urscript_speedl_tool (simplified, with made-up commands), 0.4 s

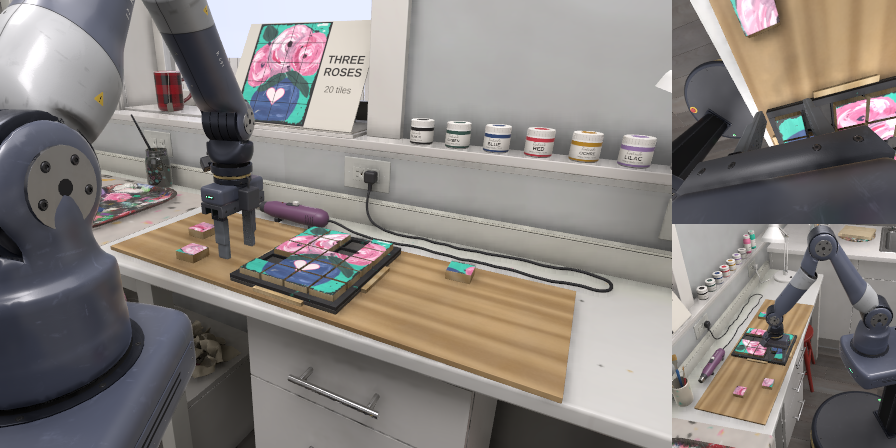R -176 318 729, 0 100 1, 49 -1 87, 56. Base. Camera 381, 0 35 94, 100 -1 0

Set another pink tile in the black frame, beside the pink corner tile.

speedl(in_tool([0.229, 0.003, 0.009, 0.00, -0.02, -0.06]), a=5)
rq_move(126)
set_base([0.000, 0.000, 0.000])
